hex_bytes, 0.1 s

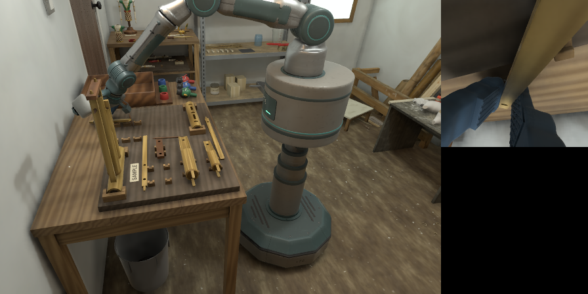R -477 571 1008, -55 83 11, -37 -13 -92, 14. Base. Camera 1356, 1 56 83, 100 -2 0

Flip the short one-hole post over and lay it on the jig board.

7ED8107E7800800800E8E800800800
